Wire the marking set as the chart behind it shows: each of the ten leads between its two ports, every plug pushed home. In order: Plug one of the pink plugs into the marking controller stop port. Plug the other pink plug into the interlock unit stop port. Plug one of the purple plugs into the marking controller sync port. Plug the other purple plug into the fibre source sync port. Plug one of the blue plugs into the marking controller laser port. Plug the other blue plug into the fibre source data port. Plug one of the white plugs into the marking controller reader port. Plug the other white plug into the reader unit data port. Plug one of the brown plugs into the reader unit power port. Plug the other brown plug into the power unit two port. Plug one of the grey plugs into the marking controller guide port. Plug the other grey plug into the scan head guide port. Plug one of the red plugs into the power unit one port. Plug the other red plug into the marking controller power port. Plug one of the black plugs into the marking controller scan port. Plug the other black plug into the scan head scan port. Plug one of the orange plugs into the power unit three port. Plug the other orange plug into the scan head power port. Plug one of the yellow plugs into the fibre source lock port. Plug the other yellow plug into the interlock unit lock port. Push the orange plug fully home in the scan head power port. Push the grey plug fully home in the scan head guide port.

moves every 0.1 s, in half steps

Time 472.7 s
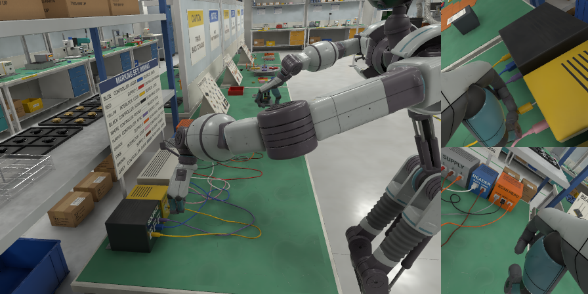C524 R559626647499600499405500530011t524536633i526580635m509554593e693553676 L458664476495598518515483597000t524452634i528434636m509445583e535568411

Lt501496498i501504498
Lt501495498m500500498
Lt501497498i501503498
Lm500500499
Lm500500501
L497500501t501495498i501504498
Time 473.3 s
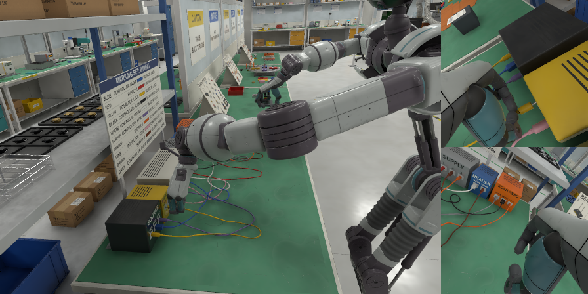C524 R559626647499600499405500530011t524536633i526580635m509554593e693553676 L458664476495598518515483597000t524453634i528434636m509445582e535568411

L491500501t501494497i501505497m500500499e496494509
L484500502i501506497
L479498504t502492496i501507496m500500497
L479500504t502491496i501509496
L477500504t502490495i501510495
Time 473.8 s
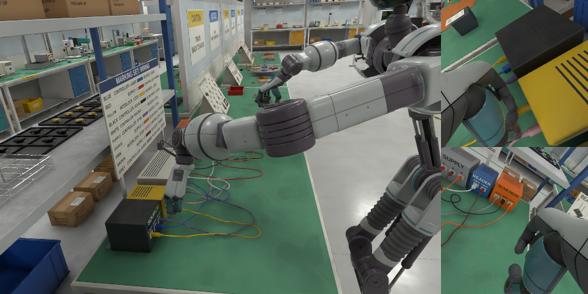C524 R560626647499600499405500530011t524536633i526580635m509554593e693553676 L456664476495598518515483597000t523452634i527433636m509445579e534568414

L473498504t502489494i502511494m500499499
Lt503488494i503512493
hold
hold
Lt501487493
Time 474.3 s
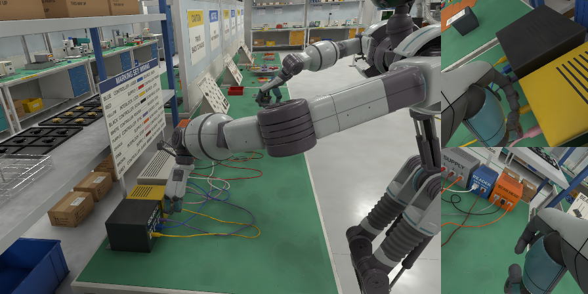C524 R560626646499600499405499530011t524536633i526580635m509554593e693553676 L456664476495598518514483597000t525453634i533434637m509444578e534568414

hold
L481498505
L487498506
L494498504
L499498504
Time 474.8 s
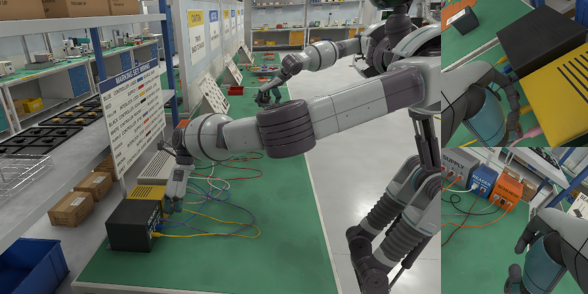C524 R559626647499600499405500530011t524536633i526580635m509554593e693553676 L456664476495598518514483597000t525453634i534434637m509444578e534568413

L499498504
hold
hold
L500498504
L503498503
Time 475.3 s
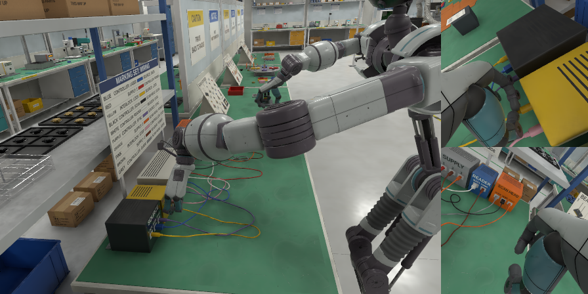C524 R559626647499600499405500530011t524536633i526580635m509554593e693553676 L456664476495598518514483597000t525452634i534434637m509444578e535568413

hold
hold
hold
R481506503500514500500t500503500i500497500 Lt500489494i495510493m500501501
R458514507500530500500t501505498i501495498m500500499 L504498501t500498497i494501496m500501506
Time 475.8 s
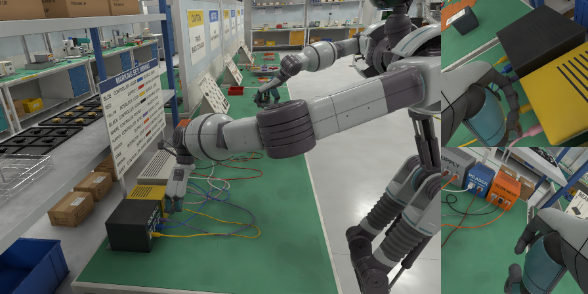C524 R557627647499600499407500536009t524538633i526579635m509554593e691552677 L456664476495598518515483597000t525452634i530434636m509444579e535568413

R430526508501548498500t500501500i500499500m499500500 L506492500t499508499i494491498m500502512
R409534513503564499500t500501499i500497499m500500499 L512482498t499512500i498486500m500500510e500484489
R396538512502572501500t501508497i502491497m500500497 L521464496496500499500t499512501i498487501m499499508e502472486
R394538511502574501500t500499500i500500501m500500501 L535454493493500497500t500506500i499494500m499500504
R395538509504574500500t500498501 L565454489483502493500
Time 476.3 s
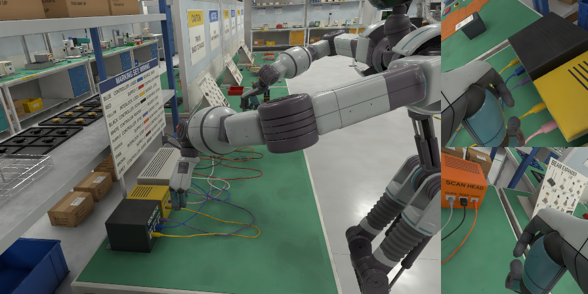C524 R533636650499600498442501582001t525542631i527573634m508554592e654552681 L462656475496599514515486598010t524463633i526420635m508445592e535563410

R397538510504574500500m500500502e315504473 L588462479475506492500e507472477
R396538512503574499500e322508461 L596470455477520493500e521466448
R393536513503574499500e331514449 L590470431484534496500e540460412
R393540509503572499500e336524436 L582470408491546496500e562460383
R393542509504568500500e347532425 L575468401497552497500e583462370
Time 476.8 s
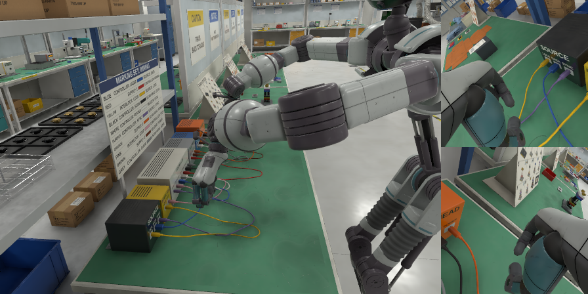C524 R506646654500600499503501600007t524539633i527577636m508554593e610555670 L485648459500600500541500591010t524463633i526420635m508446593e543555392

R397548508503556499500e365536422 L572466397499554497500e602464364
R407554510503540499500e386540424 L573470400499554497500e618472367
R433546510503522499500 L571470404501552498500e631480372
R458530507 L566466406501552498500e646486380
R481514503501502503500 L567468408500550500500
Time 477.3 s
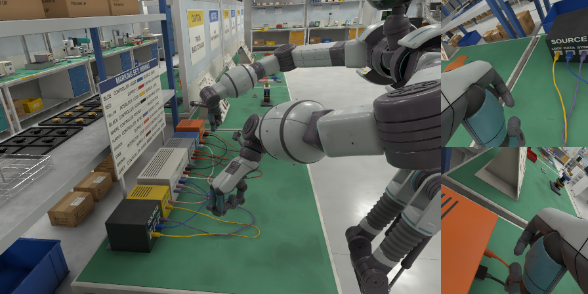C524 R487657656501600500528500596007t524539633i527577636m508554593e585564654 L503639434501600499579500562010t524463633i526420635m508446593e575548359

R495504502 L564470411500548500500
L563474413500546500500
L559474414501546498500
L559472414501548498500
L559472412502548501500
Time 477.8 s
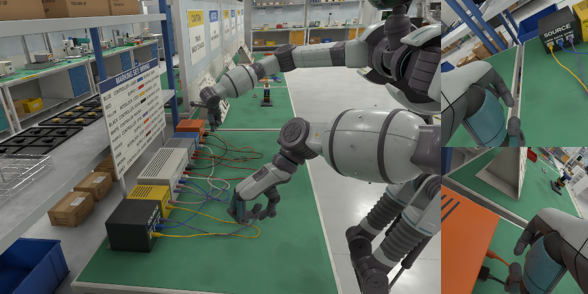C524 R487657656500600500528500596007t524539633i527577636m508554593e585564654 L519632412501600498597499523010t524463633i526420635m508446593e620552339

L556474421502542501500
L541482441502530501500e615522493
L522490466501518498500e565516498
L506496485501508498500
hold
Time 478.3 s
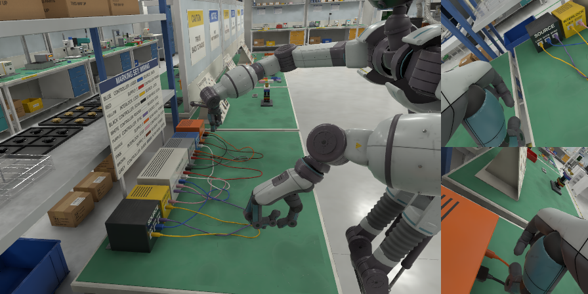C524 R487657656500600500528500596007t524539633i527577636m508554593e585564654 L527628401500600499600500503010t524463633i526420635m508446593e647557336

L498500499500500500500
L500500500
R500498500
R496502500
R488506502
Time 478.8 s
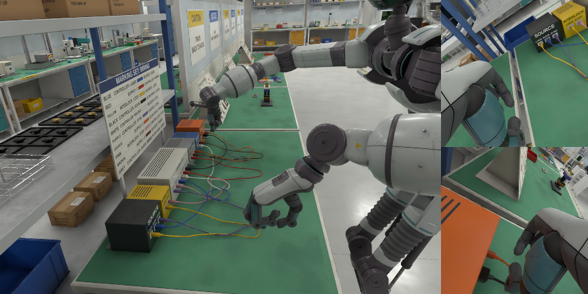C524 R487657656500600500528500596007t524539633i527577636m508554593e584564653 L527628401500600499600500504010t524463633i526420635m508446593e647557336

R481510505502500501500
R476512506
R479514504
R481516503
R486516503
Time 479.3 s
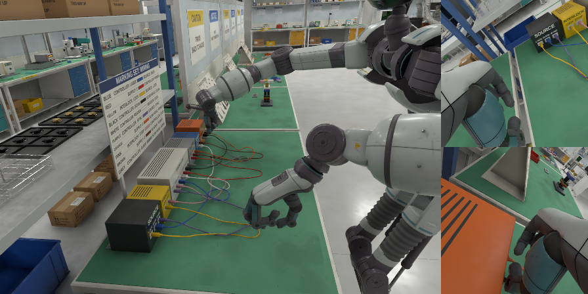C524 R481661657500600501528499596007t524539633i527577636m508554593e580567649 L527628401500600499600500504010t524463633i526420635m508446593e646557336

R493516501
R497512501
R498508499
Rt501500501
hold
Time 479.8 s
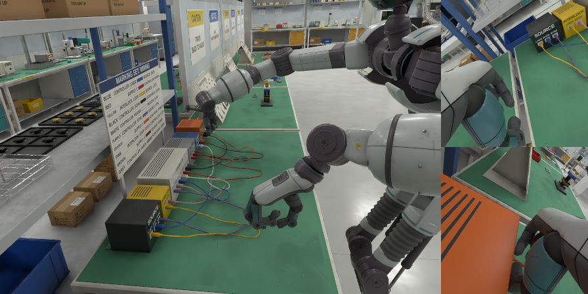C524 R481662657499600501528500596006t523540632i527577636m508554593e579568648 L527628401500600499600500504010t524463633i526420635m508446593e646557336

Rt501500502
hold
Rt501502501i500497500
Rt501504500i500495500
Rt501504500i501495500
Rt501504500i501495500
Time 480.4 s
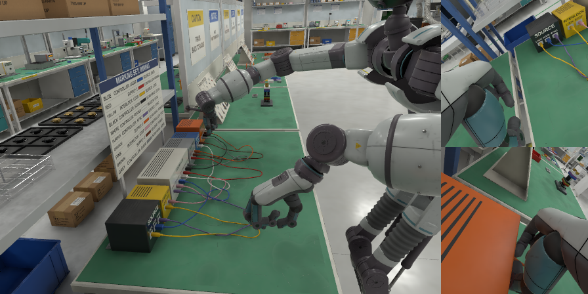C524 R481662657499600501528500596000t523543633i527572636m508554593e579568648 L527628401500600499600500504010t524463633i526420635m508446593e646557336

Rt501503500i501495500
Rt501503500i500495500
Rt501503500i500500499
Rt501504500
Rt501504500i500501500
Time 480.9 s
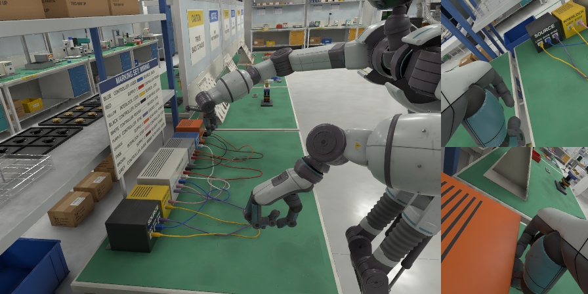C524 R481663657499600501528500596000t524548633i527570635m508554593e579568648 L527628401500600499600500504010t524463633i526420635m508446593e646557336

Rt501504500
Rt501504500
R499502502t501502499i501497499
Rt501503498i501496498m500500498
R499502502
R499498502m500500497
R497498503
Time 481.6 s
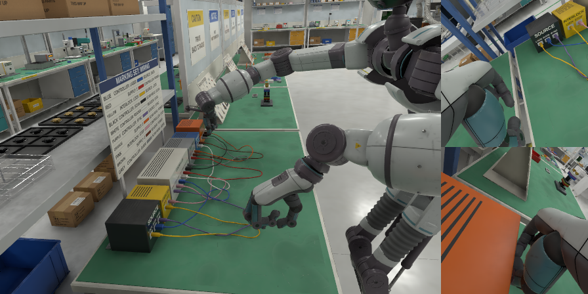C524 R481662657499600501528499596000t524549633i528569635m508554591e579568648 L527628401500600499600500504010t524463633i526420635m508446593e646557336

R492498503
R490500503i500496498m500500499
R488500502t501504498
R487500501m500500499
R485500500t503505497i501495497m500500499
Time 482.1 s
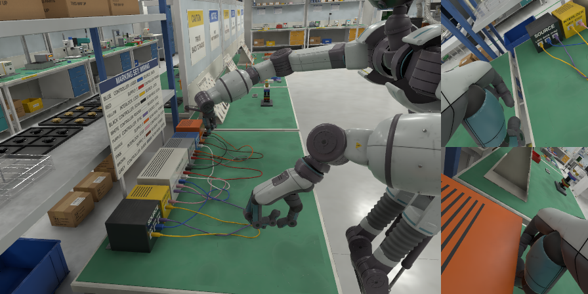C524 R480662658499600501528499596000t521550633i527569636m508555589e578569647 L527628401500600499600500503010t524463633i526420635m508446593e646557336

R484500502e487494488
R487500501t504506497i501493496m500500499
hold
hold
Rt504507497i501492496m500500499
Rt505508496i502491495m500500498
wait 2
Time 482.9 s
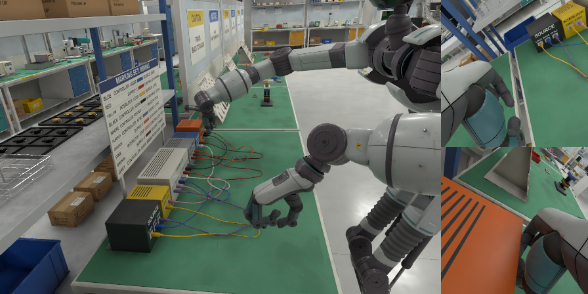C524 R479662658499600501528499596000t521550633i527570636m509555586e578568647 L527628401500600499600500504010t524463633i526420635m508446593e646557336

Rt504509495i502489494
hold
Rt505510495m500500499
Rt505511494i503488493
hold
Rt505512494i503487493m500500499
L496502500
Rt504513493i500485492m500500499
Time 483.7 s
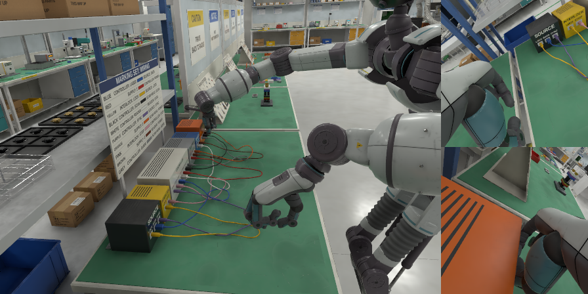C524 R480662658499600501529499596000t522550633i531570636m509555585e578568647 L527628401500600499600500504010t524463633i526420635m508446593e646557336

hold
Rt505515492i501484491m500500499
hold
Rt506516491i504483490m500500499
hold
Rt506517490i504482489m500500499
hold
R487502499
R483502500t506518489i504480488m500500499
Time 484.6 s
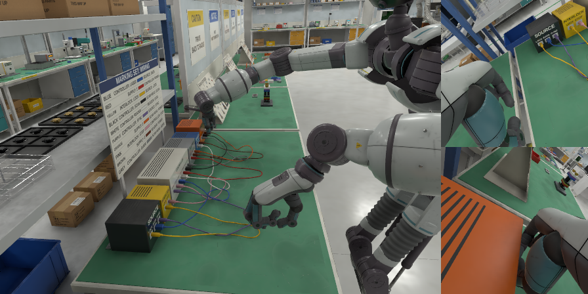C524 R479662658499600501529499596000t521551633i527569636m509555583e577568646 L527628401500600499600500504010t524463633i526420635m508446593e646557336

R478502500
R476502501t507519488i505479487
R473502502
Rt508520487i505478486m500501499
hold
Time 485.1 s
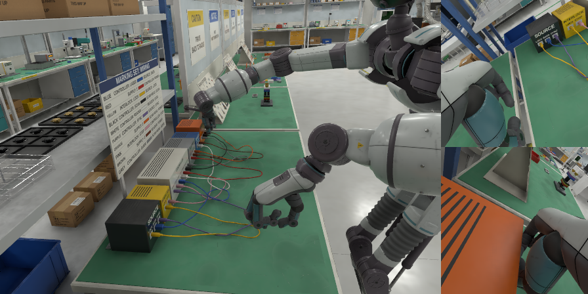C524 R479662658499600501529499596000t520551633i527569636m509555581e577568646 L527628401500600499600500503010t524463633i526420635m508446593e646557336

Rt508521486i505477485
hold
R478502500
R489502500t508523485i505476484m500500499
R496502499498498499500
R497502497
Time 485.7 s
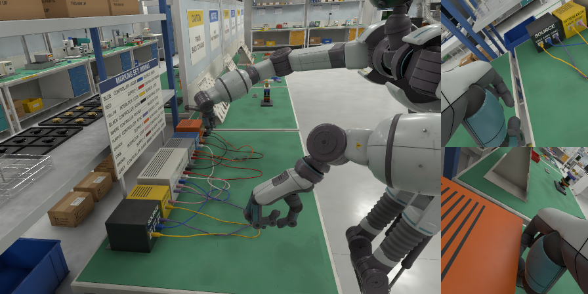C524 R479662658499600501529499596000t521552633i527569636m509556580e578568647 L527628401500600499600500504010t524463633i526420635m508446593e646557336

Rt508524484i506475483m500500499
hold
hold
R500500500500500500500
hold
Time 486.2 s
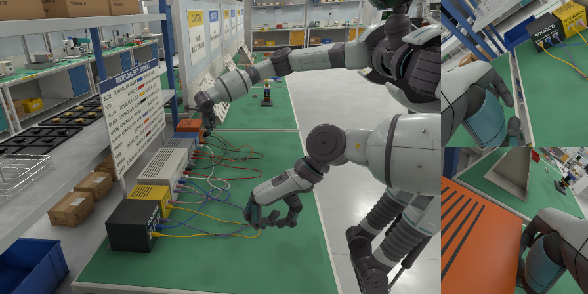C524 R479662658499600501529499596000t521552633i527569636m509556579e578568647 L527628401500600499600500504010t524463633i526420635m508446593e646557336

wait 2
R498500499t507523484
Rt506515490i504483489m500499503
R496500499t504499498i501498496m500500507
Rt503488501i499507499m500499512
Rt503487501i499509499m500500510
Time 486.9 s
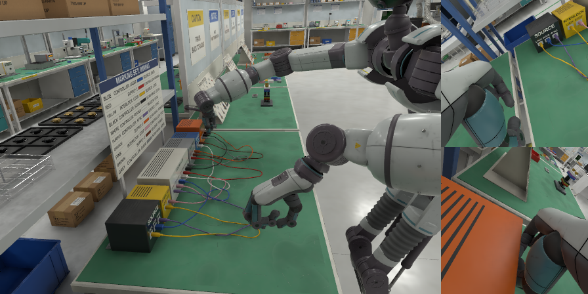C524 R479662658499600501529500596000t521550633i527569635m509555584e578568647 L527628401500600499600500504010t524463633i526420635m508446593e646557336

Rt504487502i499509501
R496504499t504489501i500504500
Rt504491501m500500501
Rt504492502i500499500
hold
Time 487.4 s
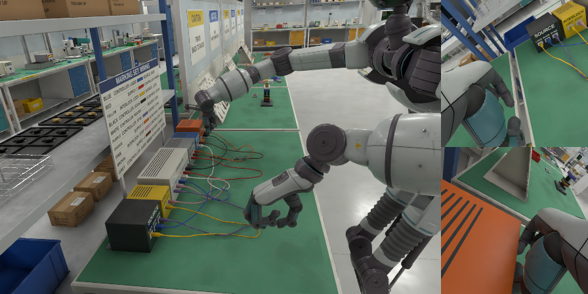C524 R480661659499600500529500596007t523539631i527578635m509555593e579568648 L527628401500600499600500504010t524463633i526420635m508446593e646557336

R497504497t504494502
R499498497t504495502
R505488498t503495503
R519470495t501497502
R540454492t498501502
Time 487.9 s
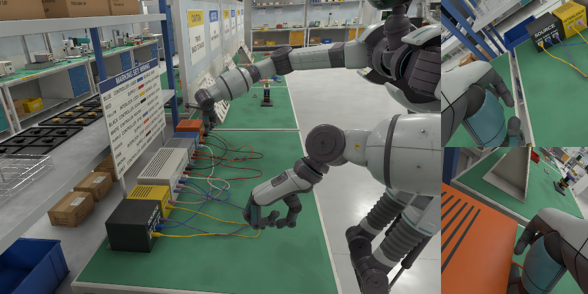C524 R480660658499600501529500596012t527534633i526577635m509555593e580566649 L527629401500600499600500504010t524463633i526420635m508446593e646557336

R569450489t497505500e555466550
R585460476e562470551
R560476442e533484526
R515490414499498497500e488498493
R463514414e447512459
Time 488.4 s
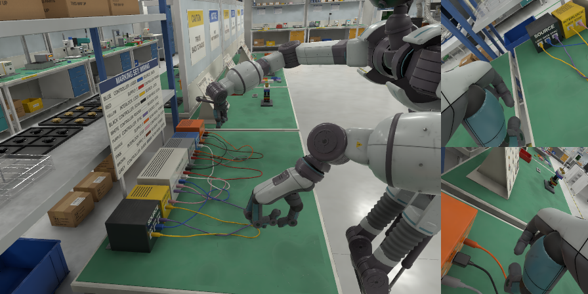C524 R495650649498600501529500596007t525538634i526577635m509555593e589561657 L527628401500600499600500504010t524463633i526420635m508446593e646557336

R435530437e434520443
R440536467
R464530492
R488514504
hold
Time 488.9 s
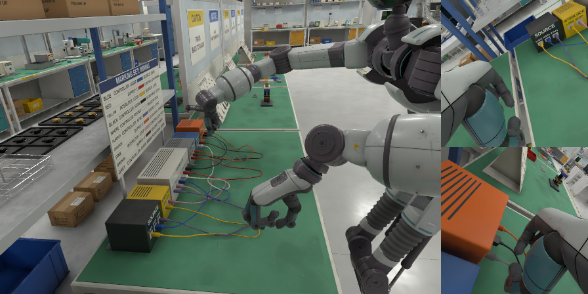C524 R484656638500600501528499596007t525538634i526577635m509555593e578565647 L526629401501600499600499504010t524463633i526420635m508446593e646557336

R500500500
hold
hold
R496502500
R491504501499500502500
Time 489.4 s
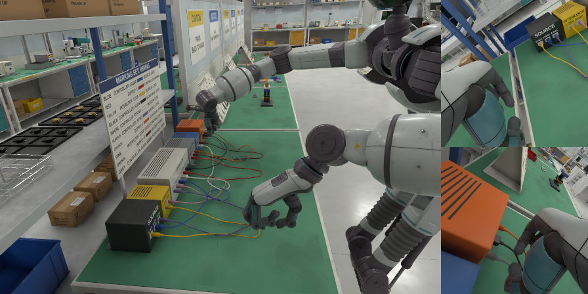C524 R484656638500600501528499596007t525538634i526577635m509555593e578565647 L527629401500600499600500504010t524463633i526420635m508446593e646557336

R485508500
R478512500
R477514499
R480516501
R487518501
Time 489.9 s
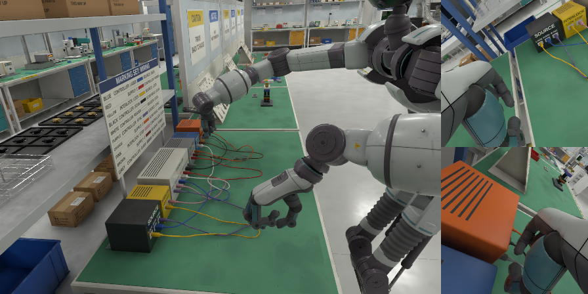C524 R478659639499600500528500596007t525538634i526577635m509555593e574568643 L527629401500600499600500504010t524463633i526420635m508446593e646557336

R493516501
R496512500
hold
R500502500
hold
hold
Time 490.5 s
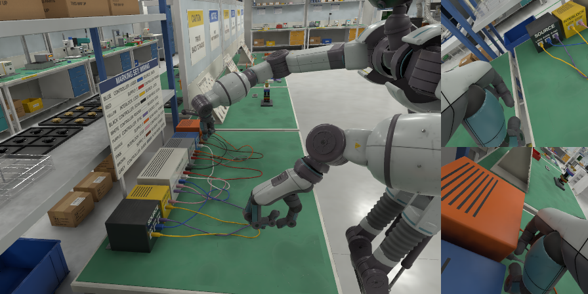C524 R477662639499600501528500596007t525538634i526577635m509555593e573569642 L527628401500600499600500504010t524463633i526420635m508446593e646557336

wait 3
R497502501
hold
hold
Rt500498500
Rt499502500i500496500
Rt500504500i501495500
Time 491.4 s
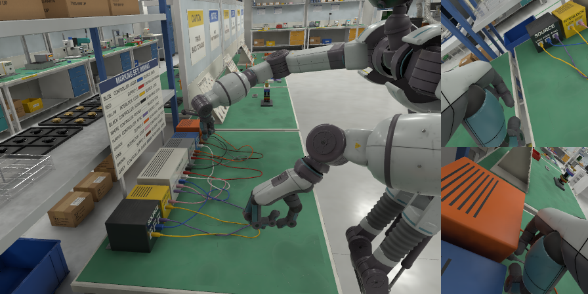C524 R477662639499600501528500596006t524539634i526576635m509555593e573569642 L527628401500600499600500504010t524463633i526420635m508446593e646557336

Rt500505500
Rt500504499i500495500
Rt500504499i500495500
Rt500503500i499500500
Rt500503500i500501500
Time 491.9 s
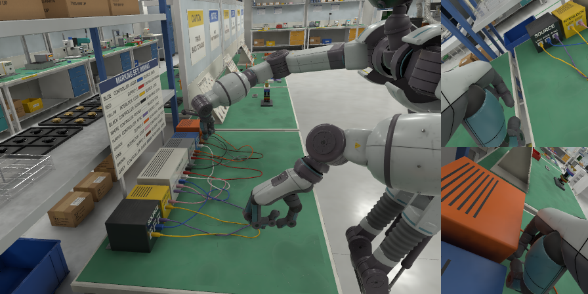C524 R477662639499600501528500596000t524545633i527571635m509555593e573569642 L527628401500600499600500504010t524463633i526420635m508446593e646557336

Rt500503500i500502500
Rt500504500
Rt500504500
Rt500504500
Rt501503498i501496498
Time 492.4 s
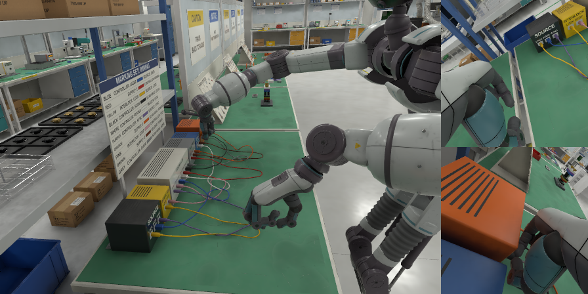C524 R477662639499600501528500596000t524549633i527573636m509555593e573569642 L527628401500600499600500504010t524463633i526420635m508446593e646557336

Rt502508495i502490495m500500496
Rt502512492i502486492
Rt502511494i502489495m500500496
Rm500500496
R498500499m500500496
